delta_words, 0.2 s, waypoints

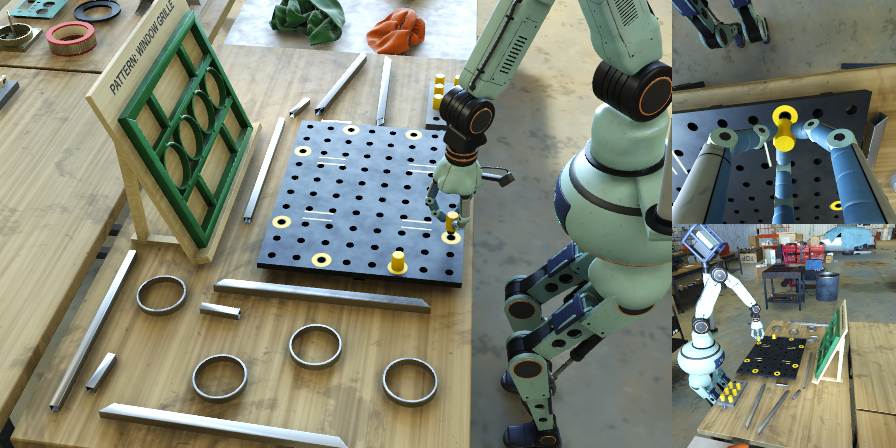R 225 1006 1146, 0 100 1, -71 0 -70, 18, tips 0 -16 144, 15 8 145, -15 8 145. Base. Camera 1098, 0 67 75, 100 1 0

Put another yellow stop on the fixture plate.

R down 3 tipaway 0 open 6t500527482i465480470m537481469
